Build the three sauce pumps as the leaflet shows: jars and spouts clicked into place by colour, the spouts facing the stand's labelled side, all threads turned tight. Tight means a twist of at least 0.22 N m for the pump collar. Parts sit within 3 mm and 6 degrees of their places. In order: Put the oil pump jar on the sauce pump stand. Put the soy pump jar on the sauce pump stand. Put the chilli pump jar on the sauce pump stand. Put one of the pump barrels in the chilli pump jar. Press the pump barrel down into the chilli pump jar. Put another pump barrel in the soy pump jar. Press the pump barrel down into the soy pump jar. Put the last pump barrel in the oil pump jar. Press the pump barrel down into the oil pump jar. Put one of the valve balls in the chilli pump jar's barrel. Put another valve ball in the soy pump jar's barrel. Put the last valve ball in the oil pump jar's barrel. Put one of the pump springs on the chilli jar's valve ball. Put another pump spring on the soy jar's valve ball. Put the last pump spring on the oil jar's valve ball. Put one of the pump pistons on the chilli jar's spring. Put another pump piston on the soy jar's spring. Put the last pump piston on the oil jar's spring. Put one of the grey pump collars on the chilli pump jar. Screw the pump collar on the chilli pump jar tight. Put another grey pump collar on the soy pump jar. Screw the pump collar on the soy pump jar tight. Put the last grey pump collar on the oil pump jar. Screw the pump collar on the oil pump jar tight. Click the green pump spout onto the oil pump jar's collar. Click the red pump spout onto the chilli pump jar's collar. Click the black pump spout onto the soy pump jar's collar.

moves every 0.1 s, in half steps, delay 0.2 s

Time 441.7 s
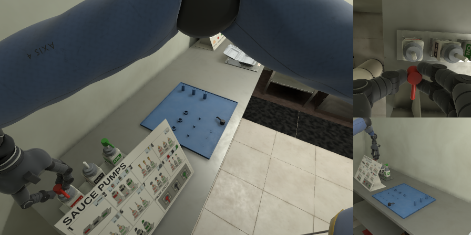C548 R412627295502600502551498586013t500482676i515517677m485518678e513513325

R496498502
R481500509503502500500
R475504511506502499500
R477506508
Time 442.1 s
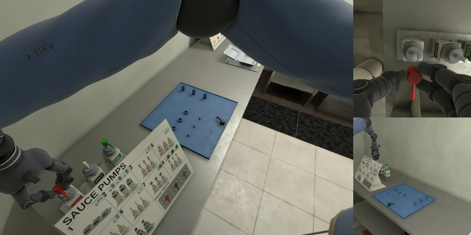C548 R411627296502600502550497586013t500482676i515517677m485518678e512514323

R487504505
R496504502
R503504500
R503504500
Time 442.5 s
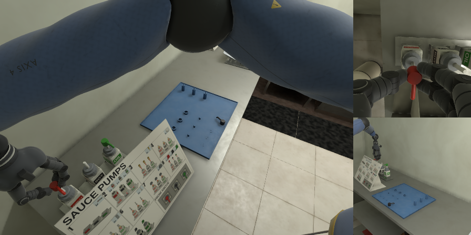C548 R406629298503600504551495586013t500482676i515517677m485518678e510517318

R503506500
R501506498
R502504497
hold
